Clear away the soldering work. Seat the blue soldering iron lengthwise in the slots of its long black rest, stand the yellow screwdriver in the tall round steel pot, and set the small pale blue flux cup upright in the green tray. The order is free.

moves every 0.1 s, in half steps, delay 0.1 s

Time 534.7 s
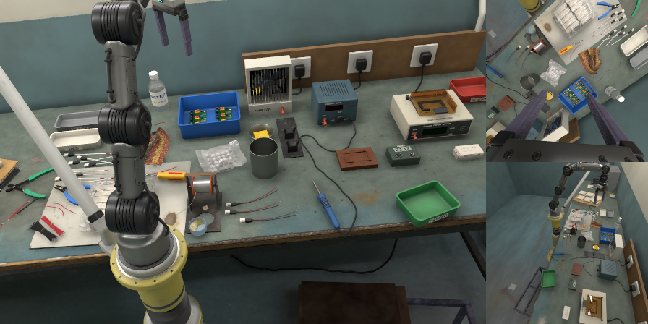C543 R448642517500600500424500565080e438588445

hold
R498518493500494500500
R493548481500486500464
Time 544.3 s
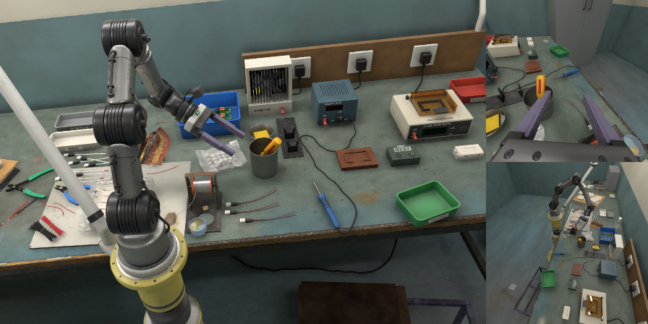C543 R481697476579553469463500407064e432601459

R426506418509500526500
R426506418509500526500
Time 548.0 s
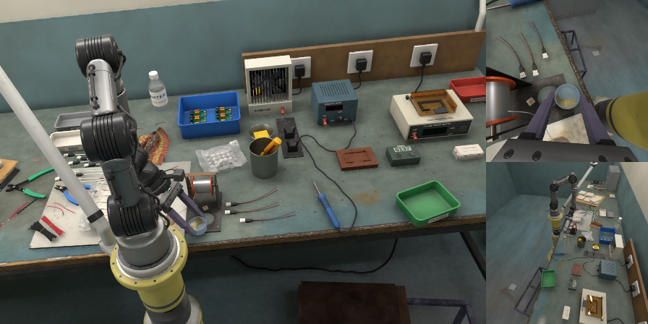C543 R456728440554582480465500406046e424601446

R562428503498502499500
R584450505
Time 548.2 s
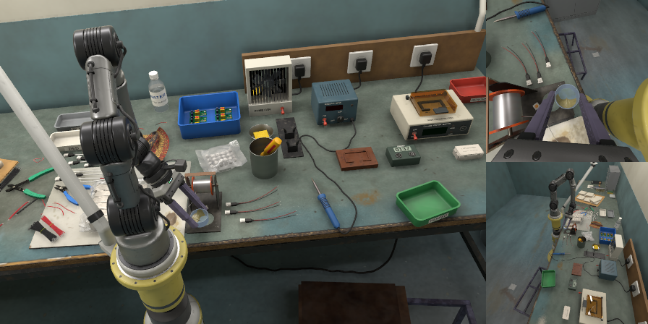C543 R461720441553582480465500406046e431594439

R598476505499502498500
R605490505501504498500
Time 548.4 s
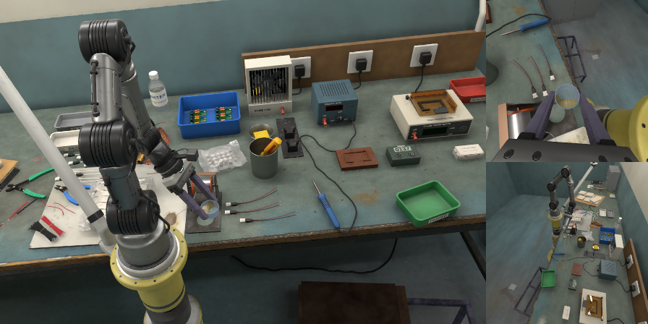C543 R471715441553582479464499407047e438593437

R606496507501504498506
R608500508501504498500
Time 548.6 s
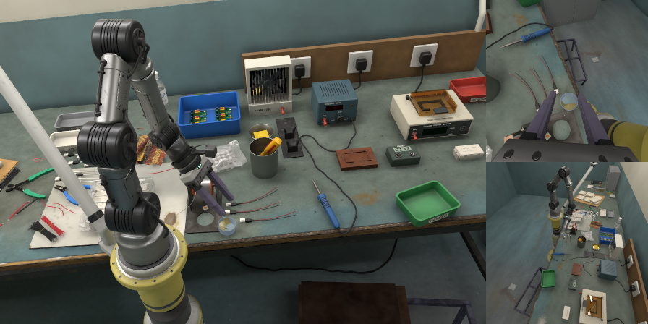C543 R482714442552582478462500408042e445593436

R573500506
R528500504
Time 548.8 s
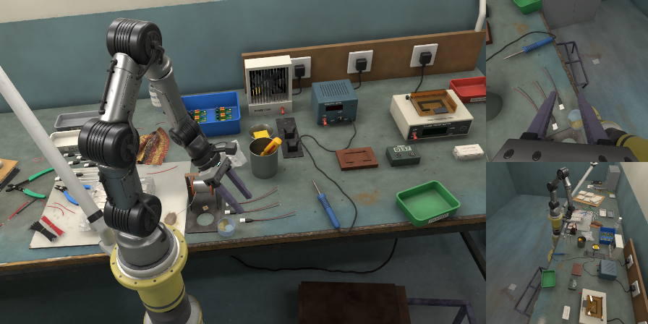C543 R493714442552582477460500408043e450593436

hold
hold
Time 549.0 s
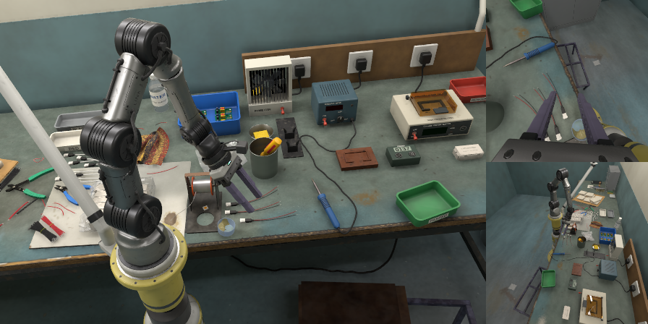C543 R495714443552582477461500408043e450594436

R471496498502498509522
R441494494505498518500
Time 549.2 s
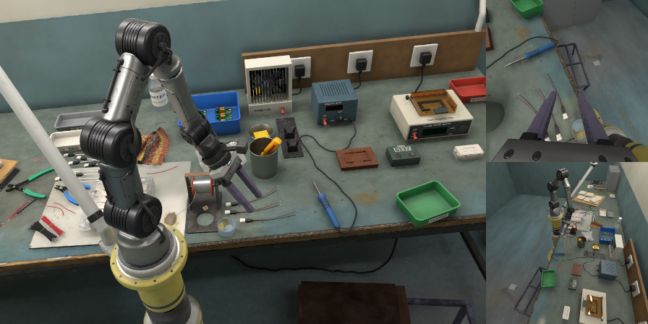C543 R494714443552583478461500408043e449593435

R423498495509496526500
R416504495510496530500
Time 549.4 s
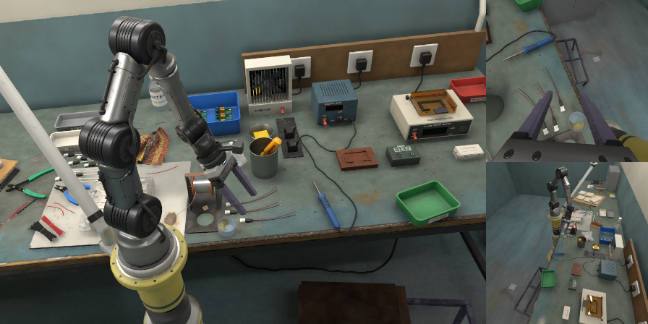C543 R486713442545587480462499408065e446589431

R427518492507496527500e485492479
R448530491503498518500
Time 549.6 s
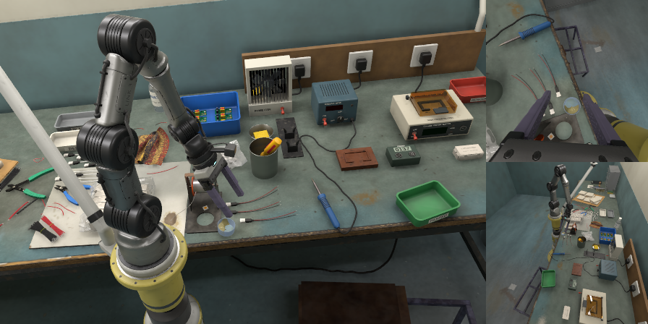C543 R477714441536592484464498407065e444588428

R473528494502498509500
R490516497
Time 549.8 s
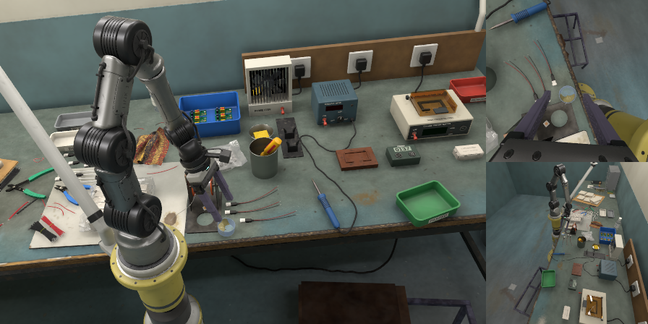C543 R473717440531594485465497407065e444589429

hold
R500502500
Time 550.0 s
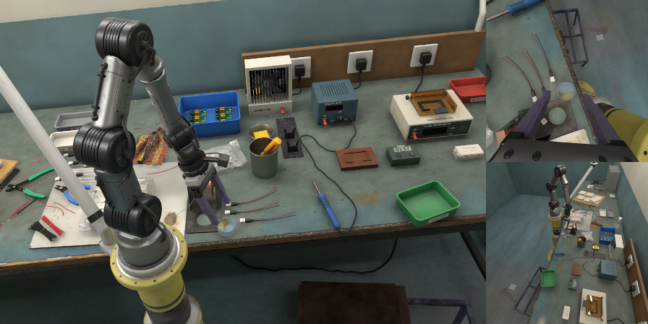C543 R472719440531594486465497406065e444590430

hold
hold
R504520499498500499500
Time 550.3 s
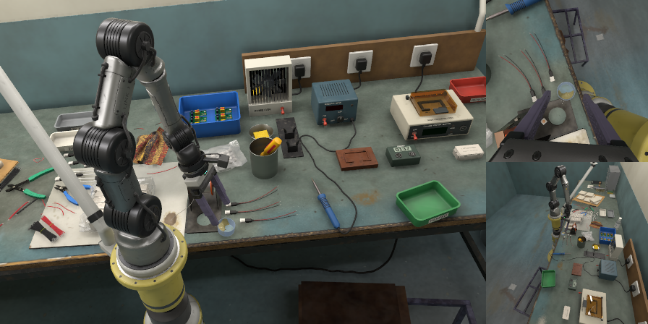C543 R472719440530594486465497406065e444590430

R507540498497500497500
R507548496497500497500
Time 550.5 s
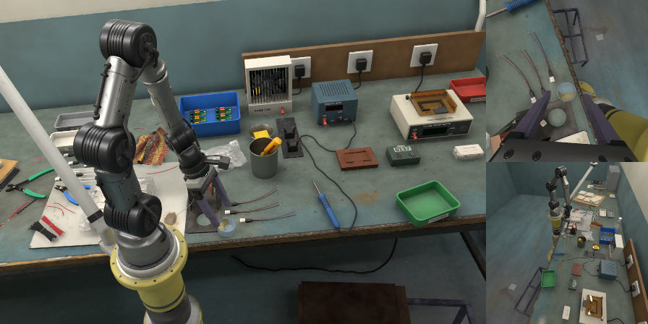C543 R473723440531594484465496406065e446594433

R507544498496500499500
R505536497498500499500
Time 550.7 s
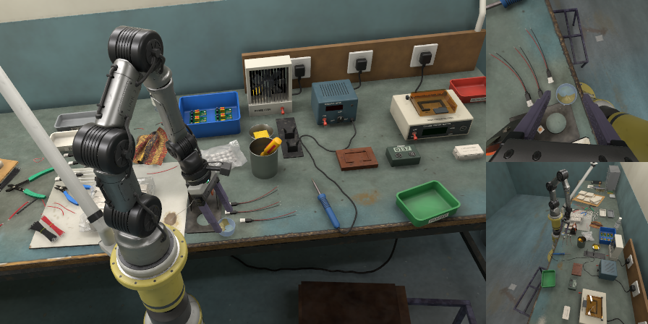C543 R474728439532593483465495406065e447598436

R503526497
R502516499
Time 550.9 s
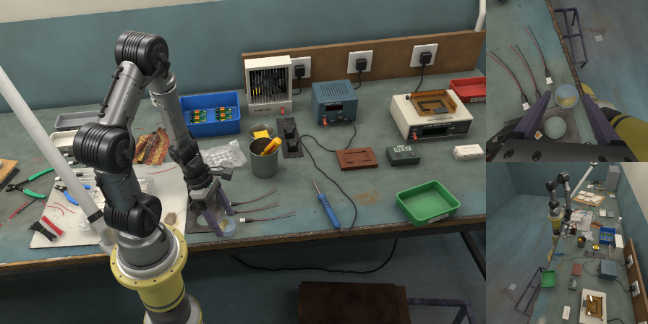C543 R474731439532593483465495407065e448601437

R502508501
hold
